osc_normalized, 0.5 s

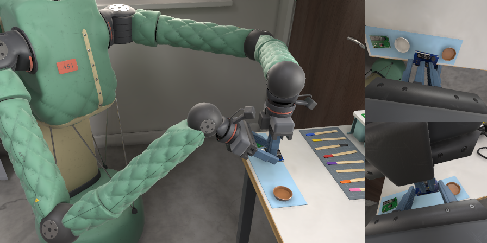R 841 146 87, 60 62 -51, 71 -70 0, 59. L 846 145 95, -1 -1 -100, 72 -70 0, 9. Camera 1173 -534 658, -58 60 -55, 72 69 0

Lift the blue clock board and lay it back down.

[0.000, -0.003, 0.000, 0.000, 0.000, 0.000, 0.11, 0.002, 0.007, -0.043, 0.000, 0.000, 0.000, 1.00]
